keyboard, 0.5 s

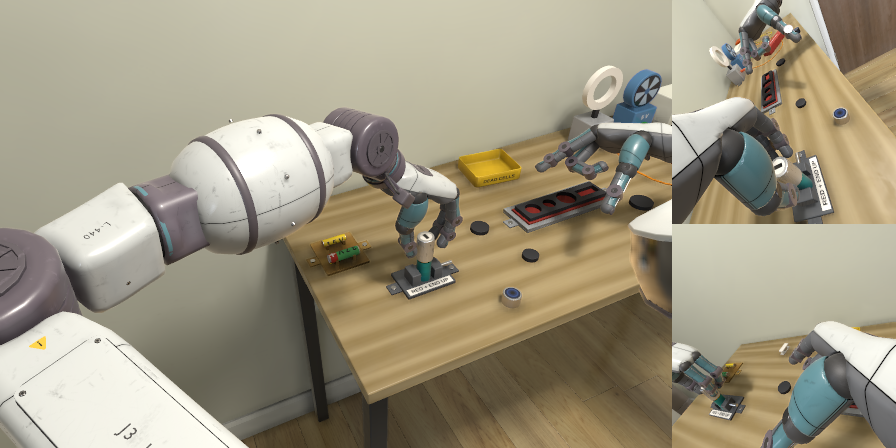R 387 502 711, -73 57 -37, -45 0 89, 85, tips 21 -14 152, 21 129 153, 8 54 93. L 118 550 631, -1 100 1, -84 0 -54, 37, tips 21 -29 153, 34 -87 155, 9 -87 154. Base. Camera 643, -4 62 78, 100 6 0

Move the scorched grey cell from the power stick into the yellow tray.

L> a1 w1 e48
